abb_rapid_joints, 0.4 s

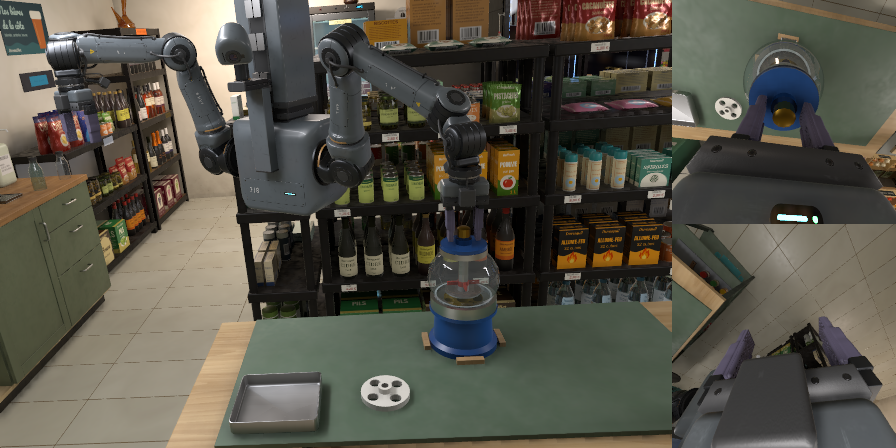R joints 167 -2 145 81 84 81 -130, 428 -345 509, 0 0 -100, 0 -100 0, 94. L joints 158 8 102 114 31 49 155, 211 621 285, -1 0 -100, -47 88 0, 48. Torso joints 756. Base. Camera 1256 967 716, -79 -51 -34, -52 85 -7
T_ROB_R: MoveAbsJ [167.0,-2.3,145.1,81.4,84.3,80.7,-129.6], vmax, fine, tool0;
T_ROB_R: g_MoveTo 94.0;
T_ROB_L: MoveAbsJ [157.6,8.2,102.0,114.2,31.0,48.8,155.2], vmax, fine, tool0;
T_ROB_L: g_MoveTo 47.6;
Set_torso [755.9];
Set_base [0.0,0.0,0.0];

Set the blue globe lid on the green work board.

T_ROB_L: MoveAbsJ [156.9,8.7,102.2,114.6,31.1,47.7,154.3], vmax, fine, tool0;
T_ROB_L: g_MoveTo 23.6;
